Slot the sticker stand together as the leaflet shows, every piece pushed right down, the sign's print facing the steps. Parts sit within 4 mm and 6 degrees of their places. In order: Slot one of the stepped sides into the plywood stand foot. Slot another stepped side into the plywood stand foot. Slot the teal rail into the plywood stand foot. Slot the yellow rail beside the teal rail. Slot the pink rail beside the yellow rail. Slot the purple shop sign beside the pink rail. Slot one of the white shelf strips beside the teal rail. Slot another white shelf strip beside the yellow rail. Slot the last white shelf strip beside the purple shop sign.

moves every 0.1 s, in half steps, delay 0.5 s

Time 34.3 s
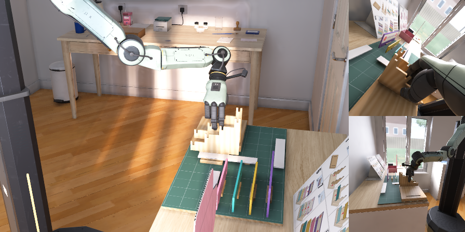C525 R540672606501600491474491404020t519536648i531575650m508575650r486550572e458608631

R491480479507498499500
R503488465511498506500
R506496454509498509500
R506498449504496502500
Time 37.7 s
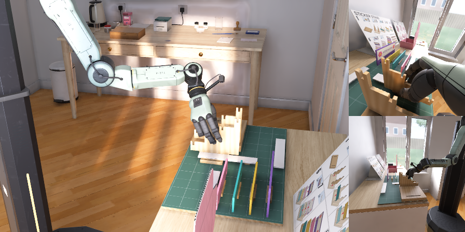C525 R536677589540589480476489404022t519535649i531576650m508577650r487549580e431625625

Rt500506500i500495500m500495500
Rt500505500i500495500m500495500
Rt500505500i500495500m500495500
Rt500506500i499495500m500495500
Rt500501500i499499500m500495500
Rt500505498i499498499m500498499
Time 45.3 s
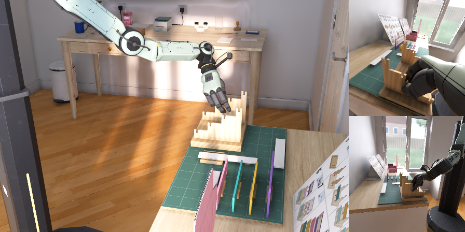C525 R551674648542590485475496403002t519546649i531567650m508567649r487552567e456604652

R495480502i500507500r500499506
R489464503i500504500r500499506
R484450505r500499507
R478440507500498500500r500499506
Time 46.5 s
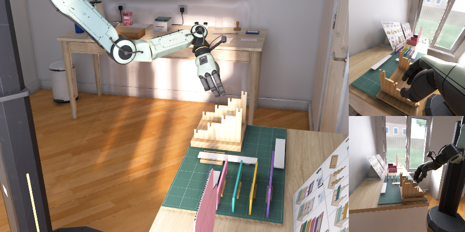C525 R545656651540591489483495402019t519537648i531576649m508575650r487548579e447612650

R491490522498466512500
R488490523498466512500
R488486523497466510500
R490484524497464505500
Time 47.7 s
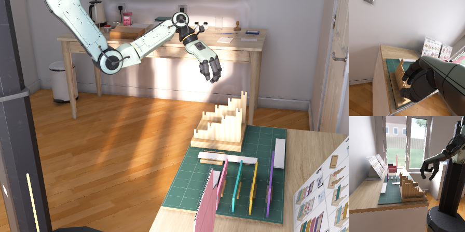C525 R536647667518598504559492420019t519537648i531576649m509575650r487548580e434621647

R487484525496464495500
R487484525496464495500
R487482525496464495500
R485484524494464495500
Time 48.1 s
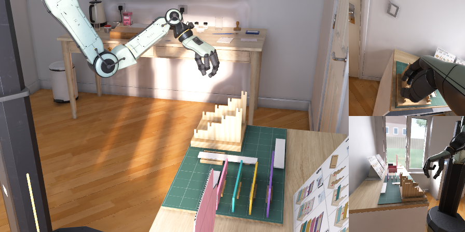C525 R533643672516599504579490440019t519537648i531576649m509575650r487548580e430623645

R485484524495464493500
R485484524497466494500
R486484522495466493500
R488482523496466491500
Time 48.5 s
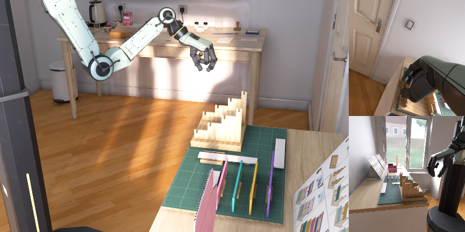C525 R531639678517598505593486465019t519537648i531576649m509575650r487548580e425626643

R485484524496464491500
R485484524497464489500
R486484522497466489500
R486484522496468491500
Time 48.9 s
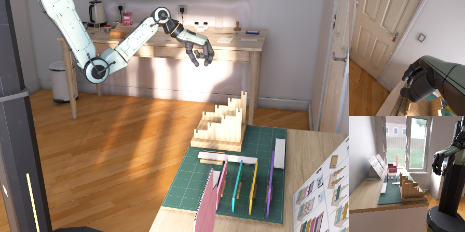C525 R527636684521598506598480492019t519537648i531576649m509575650r487548580e421627640

R487486520496470491500
R489490517497476492500
R494494511498484495500
R497494505499490497500
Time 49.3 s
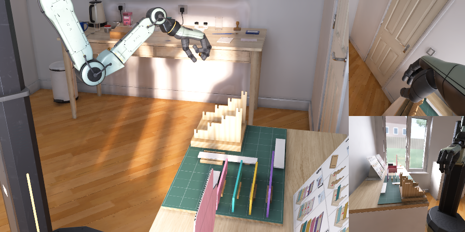C525 R525632688526596508595473516019t519537648i531576649m509575650r487548580e418629638

R498496504
R499500502502498501500
hold
R500500500500500500500
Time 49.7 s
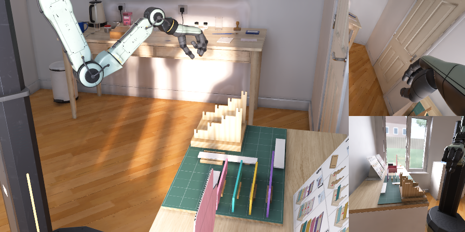C525 R522629693531595511586468539019t519537648i531576649m509575650r487548580e416630636

hold
B495500500
B485500500
B474500500
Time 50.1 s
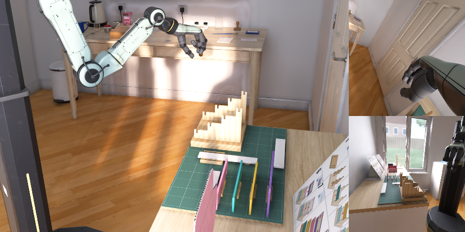C525 R522628694531594512584467542019t519537648i531576649m509575650r487548580e416630636

B465500500
B457500500
B451500500
B446500500
B443500500
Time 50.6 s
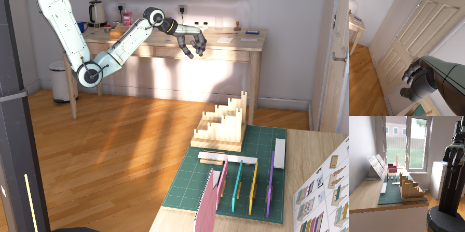C525 R520629693531595512585468542019t519537648i531576649m509575650r487548580e414630634

B442500500
B444500500
B447500500
B451500500
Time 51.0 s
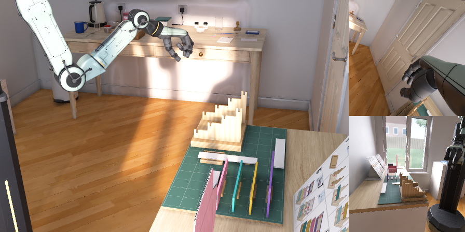C525 R504628682531594512585467542019t519537648i531576649m509575650r487548580e399630623

B458500500
R502502501 B467500500
B476500500
B486500500
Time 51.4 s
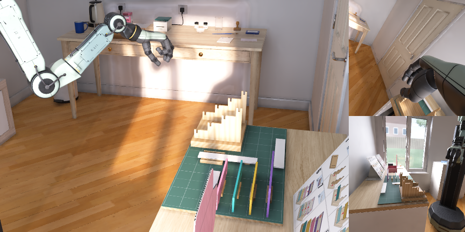C525 R484628667531594512584467542019t519537648i531576649m509575650r487548580e378630609

B495500499
B500500494
B501500485
B501500475
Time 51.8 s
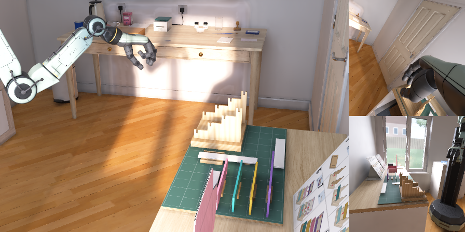C525 R468628656531594512584467542019t519537648i531576649m509575650r487548580e363630598

R500498496 B500500467
R500498496 B500500460
B500500454
B500500448
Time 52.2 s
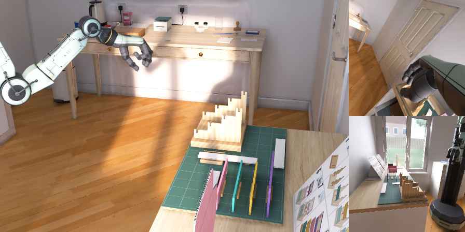C525 R466628653531594512585467542019t519537648i531576649m509575650r487548580e360630595

B500500442
R499500497 B500500439
B500500437
B500500436
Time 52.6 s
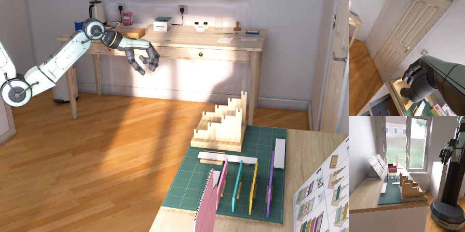C525 R473628638532594508588467533019t519537648i531576649m509575650r487548580e362630591

B500500436
B500500437
B500500439
B500500444
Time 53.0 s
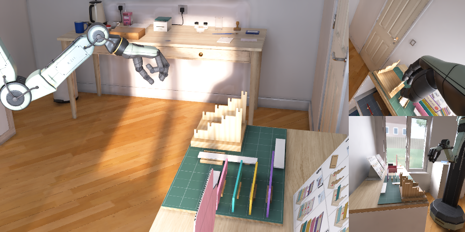C525 R483629610533594503593467517019t519537648i531576649m509575650r487548580e365630583

B500500449
B500500455
B500500461
B500500469
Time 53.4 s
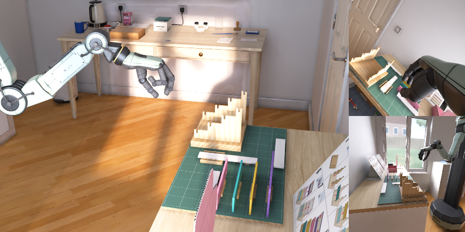C525 R487629577533594496594467499019t519537648i531576649m509575650r487548580e367630574

R501500503 B500500477
B500500486
R501498503 B501500494
B506500499
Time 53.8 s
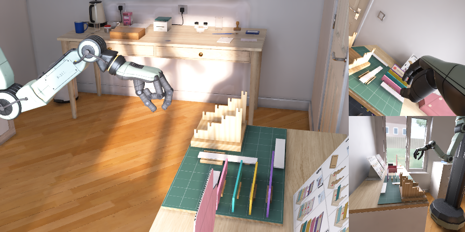C525 R486628549532594491593467484019t519537648i531576649m509575650r487548580e367630566

B515500501
B526500501
R507506499 B536500500
B544500500
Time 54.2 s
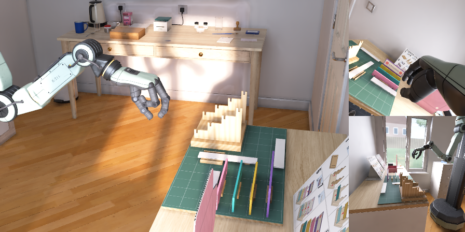C525 R484629537531594489591467477019t519537648i531576649m509575650r487548580e366630562

B551500501
B555500501
B557500500
B556500500
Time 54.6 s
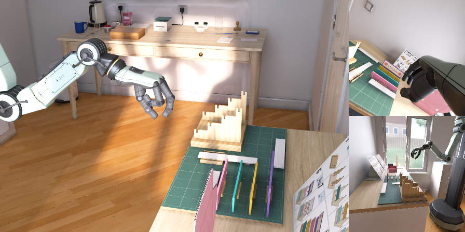C525 R490628536532594489591467476019t519537648i531576649m509575650r487548580e373630561

B554500500
B549500500
B542500500
B534500500
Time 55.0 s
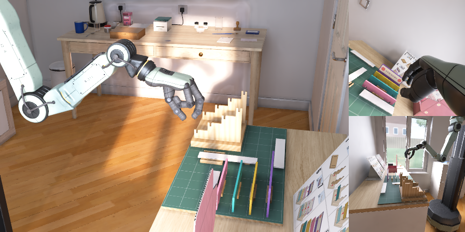C525 R512628534531594489591467477019t519537648i531576649m509575650r487548580e394630559

B525500500
B513500500
hold
hold
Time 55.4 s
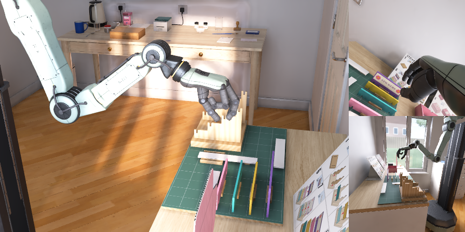C525 R536629532531594489592467477019t519537648i531576649m509575650r487548580e418630557

B500500500
R500506500
R504520500e500516500
R503530499e503532499
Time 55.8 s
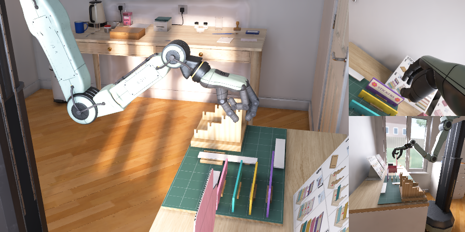C525 R548629531531595489592468477019t519537648i531576649m509575650r487548580e429630556

R500536500e503540499
R497544501e497542501
R499552502e495544502
R500548500e497542501
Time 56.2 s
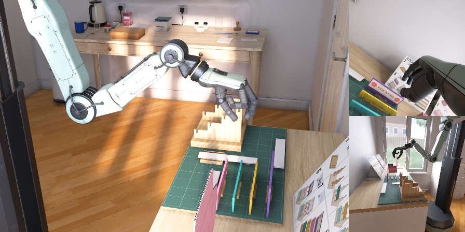C525 R547629531531594489591467477019t519537648i531576649m509575650r487548580e429630556

R501542498e500540500
R500540500e500540500
R500540500e500540500
R500540500e500540500
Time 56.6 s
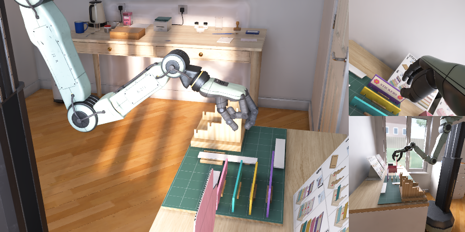C525 R547637531531594489591467477019t519537648i531576649m509575650r487548580e429638556

R500540500e500540500
R500540500e500540500
R500538500e500540500
R500538500e500540500
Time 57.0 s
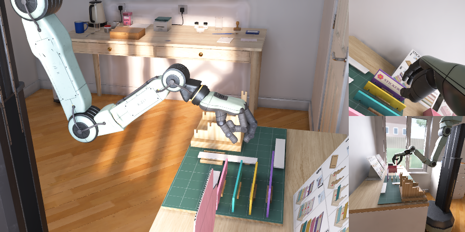C525 R547647531531594489591467477019t519537648i531576649m509575650r487548580e429647556

R500538500e500540500
R500538500e500540500
R500540500e500540500
R500534500e503540499
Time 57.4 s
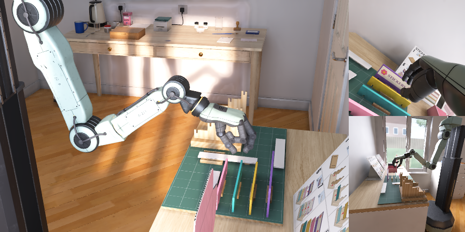C525 R547657531531594489591467477019t519537648i531576649m509575650r487548580e428656556

R500524500e507536499
R500510500
hold
hold
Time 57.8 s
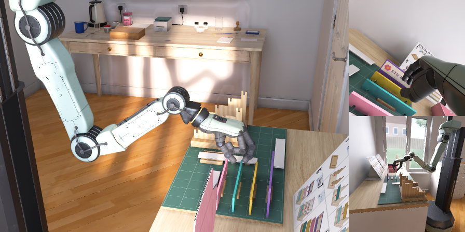C525 R547665531531594489591467477019t519537648i531576649m509575650r487548580e429665556

hold
hold
R500508500
R500514500501500503500
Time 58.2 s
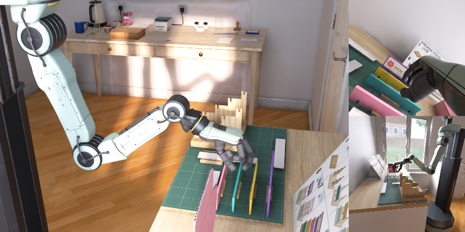C525 R547671531531594489591467477019t519537648i531576649m509575650r487548580e430672556

R500524500503500504500
R500534500504500505500
R500542500504500505500
R501542498504500505500
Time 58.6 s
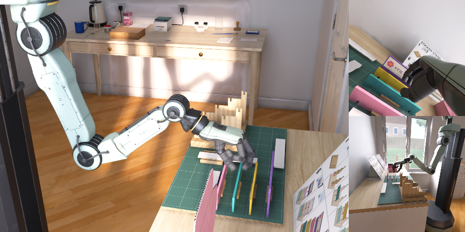C525 R547671531531594489591467477019t519537648i531576649m509575650r487548580e429672556

R501536498503500504500
R500528500503500504500
R500518500
R500510500
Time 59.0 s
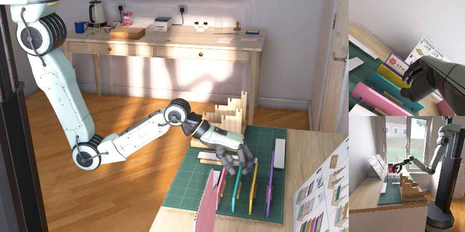C525 R547676531529595490592470476019t519537648i531576649m509575650r487548580e429672556

R500506500
hold
hold
hold
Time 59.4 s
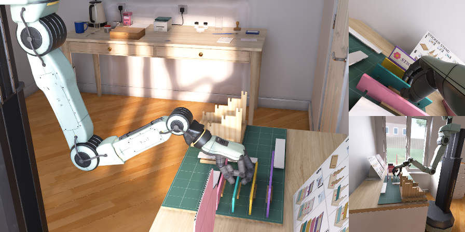C525 R547684531525596493593474475019t519537648i531576649m509575650r487548580e427672556

R500492500
R500484500
R500474500498500499500
R503466499497500496500
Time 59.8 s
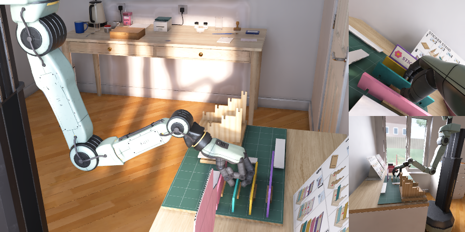C525 R547685531525596493593474475019t519537648i531576649m509575650r487548580e427672556

R504460500497500494500
R504462502497500494500
R502470501496498495500
R503480499496498495500
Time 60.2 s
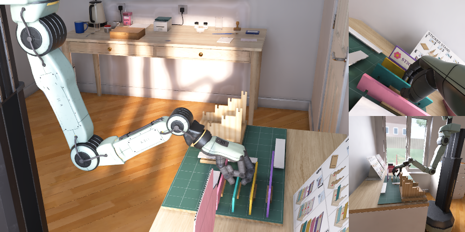C525 R547683531525596493593474475019t519537648i531576649m509575650r487548580e427672556

R503490499497500496500
hold
hold
hold
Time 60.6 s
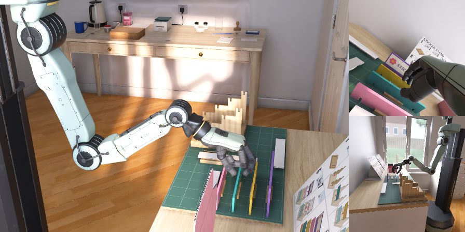C525 R548675531530595490592469476019t519537648i531576649m509575650r487548580e429672556

hold
R497508501
R497518501501500503500
R497528501504500505500
R496536500506500505500
R496542498505500507500
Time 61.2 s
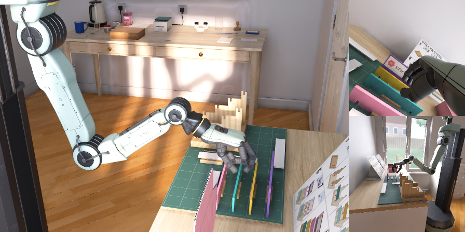C525 R549673531531594489592467477019t519537648i531576649m509575650r487548580e429672556

R498538499503500506500
R500526500
R500514500
hold
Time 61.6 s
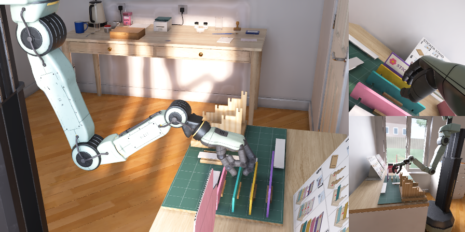C525 R548676531530595490592469477019t519537648i531576649m509575650r487548580e428672556

hold
hold
Rt500503500i500498500m500497500
Rt500504500i500497500m500495500
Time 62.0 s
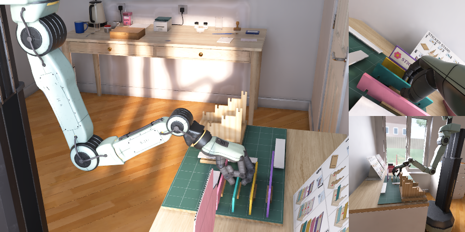C525 R548684531526596493593473476019t519537648i531576649m509575650r487548580e427672556

Rt500504500i500497500
Rt500504500i500496500m500495500
Rt500504500m500495500
Ri500496500m500495500
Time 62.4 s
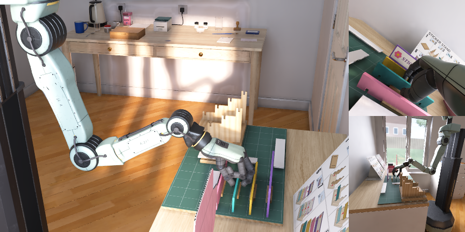C525 R548685531526596493593473476019t519537648i531576649m509575650r487548580e427672556

Rt500504500i500496500m500495500
Rt500499500i500496500m499500500
Ri500496501
Ri500496500
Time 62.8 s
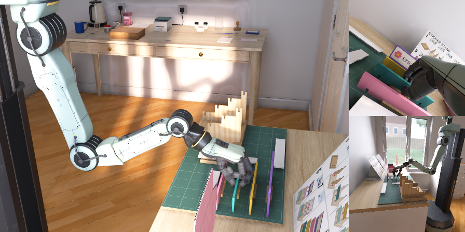C525 R547685531526596493593473476009t519542648i531571650m509569650r487548580e427672556

Ri500495500
Rt501507499i499498499m500497499r500500499
Rt501513497i498497498m500494498r500500497
Rt502517495i498495497m500493497r500500496
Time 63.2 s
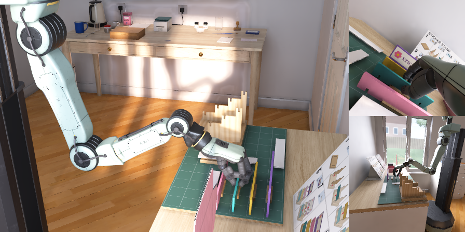C525 R547685531526596493593473476005t519543649i531567650m508567650r487548580e427672556

R500498500t501514495
R500492500t501514495i499492497m500493497r500500497
R502480501r500500497
R501466503r500500497
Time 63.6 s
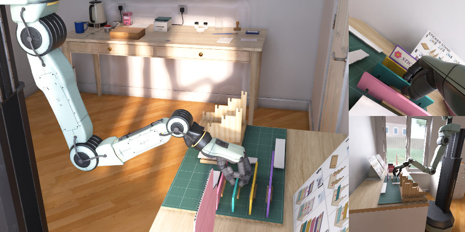C525 R547685531526596493593473476003t519543649i531565650m508566650r487548579e427672556

R499448506m499493497r500501497
R496430512501500498500r500501497
R495414518
R495404522r500501497
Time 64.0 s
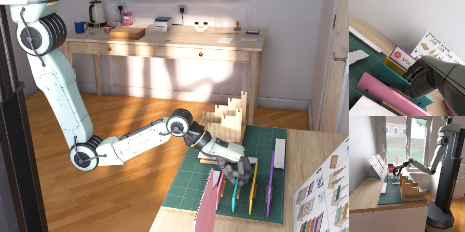C525 R547684531526596493593473476001t519545648i531565650m508566650r487549575e427672556

R494404529501500498500
R493410535
R488428548504498497500i498494498r500501498
R485448562505498496500
